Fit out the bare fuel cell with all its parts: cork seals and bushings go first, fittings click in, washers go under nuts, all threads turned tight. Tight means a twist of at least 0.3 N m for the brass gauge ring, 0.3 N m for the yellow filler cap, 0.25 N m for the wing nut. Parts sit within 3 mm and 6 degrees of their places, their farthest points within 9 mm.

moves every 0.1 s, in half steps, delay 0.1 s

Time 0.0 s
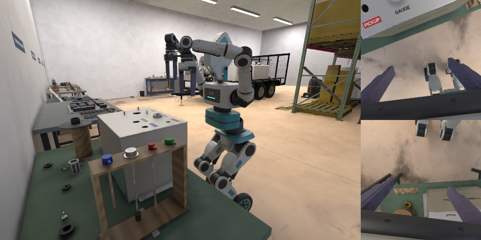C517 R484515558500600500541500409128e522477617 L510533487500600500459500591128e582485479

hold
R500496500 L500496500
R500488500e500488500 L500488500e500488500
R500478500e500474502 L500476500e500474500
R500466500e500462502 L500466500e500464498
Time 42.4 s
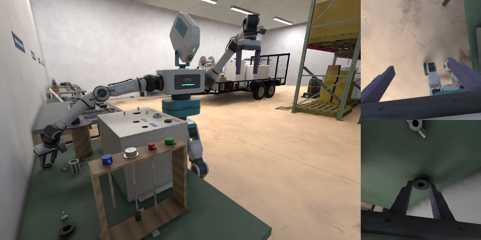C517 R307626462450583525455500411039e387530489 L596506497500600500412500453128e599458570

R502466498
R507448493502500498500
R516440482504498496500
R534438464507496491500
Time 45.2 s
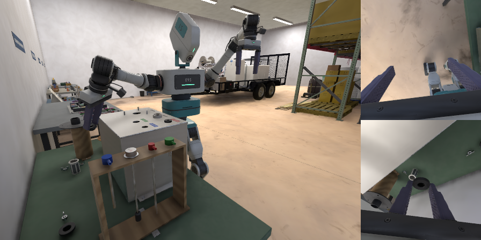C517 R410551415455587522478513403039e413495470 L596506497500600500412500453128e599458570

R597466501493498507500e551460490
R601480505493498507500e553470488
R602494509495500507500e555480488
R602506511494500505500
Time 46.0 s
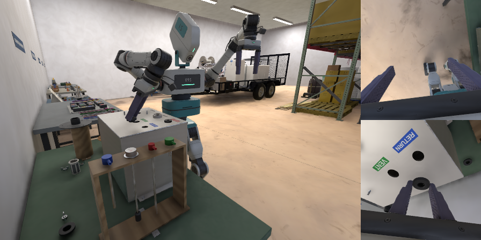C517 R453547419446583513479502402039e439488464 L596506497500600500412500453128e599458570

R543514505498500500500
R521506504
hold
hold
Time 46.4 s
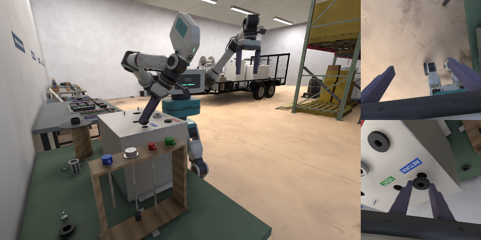C517 R461550420445583512479500402039e443489463 L596506497500600500412500453128e599458570

hold
hold
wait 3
R498506500498500502500
R498514500
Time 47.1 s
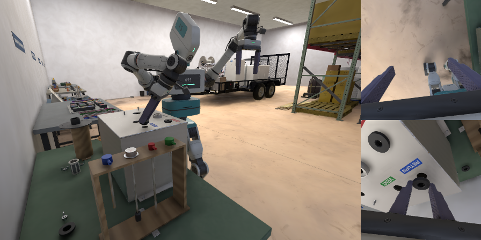C517 R461550420445583511480500402039e442489463 L596506497500600500412500453128e599458570

R500518500
R500516500
R500514500
R500516500
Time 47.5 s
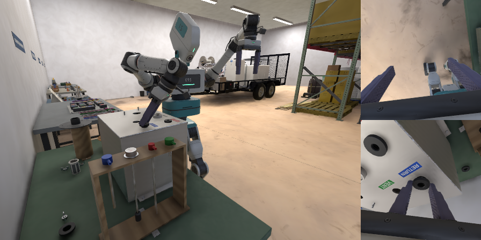C517 R461553420444582511480499402039e443490462 L596506497500600500412500453128e599458570

hold
hold
R500506500
R500498500
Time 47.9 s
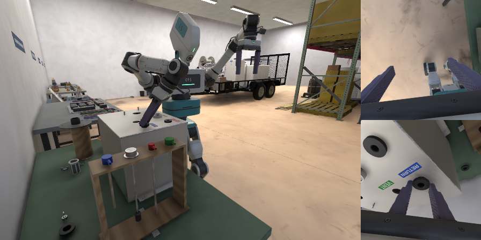C517 R461553420444582510480498402039e443490462 L596506497500600500412500453128e599458570

R500488500
R498480500
R500484500
R500494500
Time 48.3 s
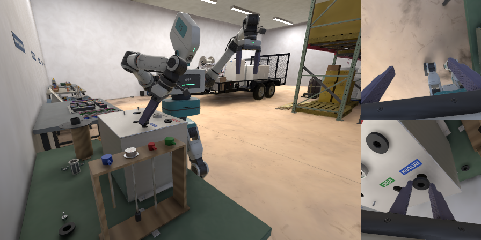C517 R461550420445583511479499402039e442489463 L596506497500600500412500453128e599458570

hold
hold
R502510500
R502520500500500498500
R502524500
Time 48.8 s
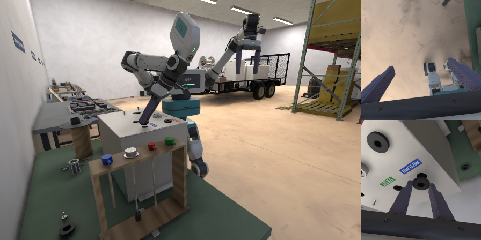C517 R461552420445583511480499402039e442490463 L596506497500600500412500453128e599458570

R500520500
R500514500
hold
hold
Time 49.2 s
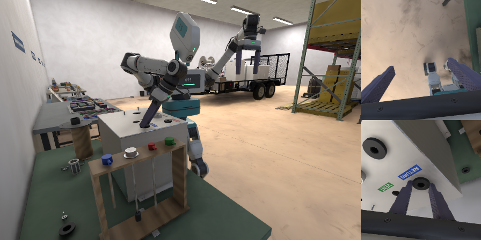C517 R461555420445583511479499402039e442491462 L596506497500600500412500453128e599458570

R500514500
R498526500e504504498
R498536500
R498546500
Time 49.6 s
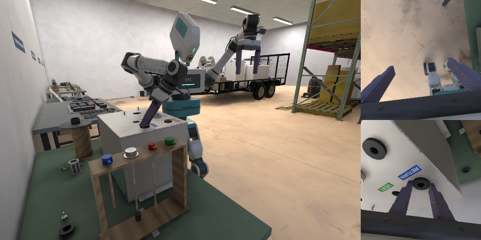C517 R461555420445583511480499402039e443490462 L596506498500600499412500453128e599458570

R498548500
hold
R498548500504500496500
hold
hold
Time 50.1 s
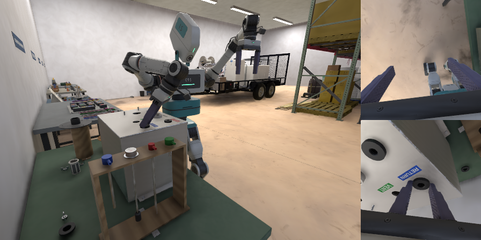C517 R461555420444582510479498402039e444491462 L596506498500600499412500453128e599458570

R498536500
R498526500
R498514500
R498504500
R498502500
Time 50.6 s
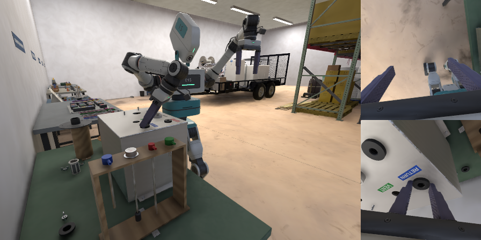C517 R461555420444582510479498402039e443490462 L596506497500600500412500453128e599458570

hold
hold
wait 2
R498504500504500500516
hold
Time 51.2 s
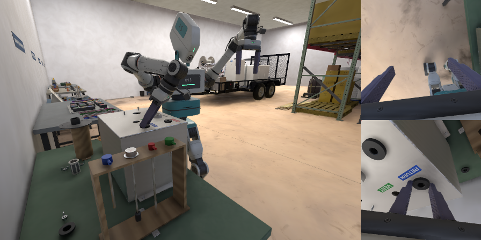C517 R461555420445583510479498402039e443490462 L596506497500600500412500453128e599458570

hold
hold
R500502500
hold
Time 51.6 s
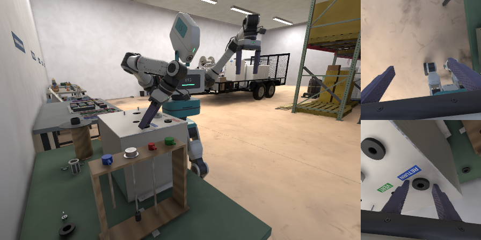C517 R461555420445583511479500402055e443491462 L596506497500600500412500453128e599458570

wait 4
R502502502
hold
hold
R502498500 L500496500
R502484500e498482500 L500484500e500482500
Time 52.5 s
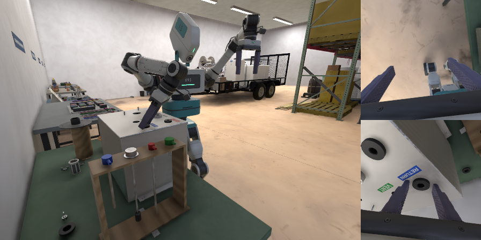C517 R461555420445583512480500402055e443491462 L596505497500600500412500453128e599458570

R500466500e496464500 L500468500e500464500
R500454500e496454500 L500454500e500456500
R500448500e498452502 L500446500e498456498
R500450500e498452502 L500450500e498456498
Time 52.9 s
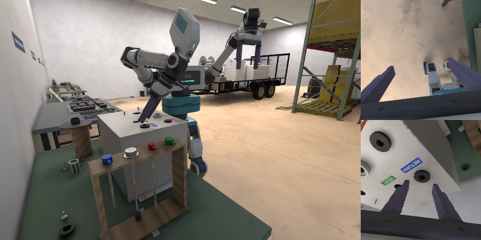C517 R461546420445583512479500402055e443482462 L596496497500600500412500453128e599449569

R500456500e498456500 L500458500e500458500
R500462500e498458500 L500462500e500458500
R500470500e498462498 L500470500e502460502
R500484500e498476498 L500484500e504474504
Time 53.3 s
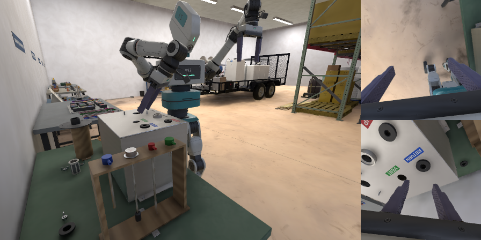C517 R461537420445583512479500402055e443472462 L596487497500600500412500453128e599440570

hold
hold
hold
hold
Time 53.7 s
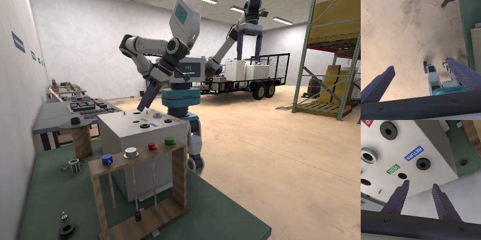C517 R461537420445583512479500402055e443472462 L596487497500600500412500453128e599439570

hold
B507500503
B520500508
R502502496500500500500 B536500513
B548501517
